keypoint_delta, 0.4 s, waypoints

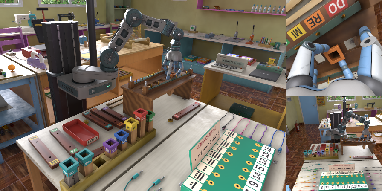R 216 443 1274, 0 100 0, 92 0 -39, 45, tips 0 -32 157, 97 0 156, 0 31 157, -97 0 156. Base. Camera 642, 2 44 90, 100 -5 0

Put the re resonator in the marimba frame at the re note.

R500499500492500504508500496t500495500i500500500m500505500r500500500 B500500500
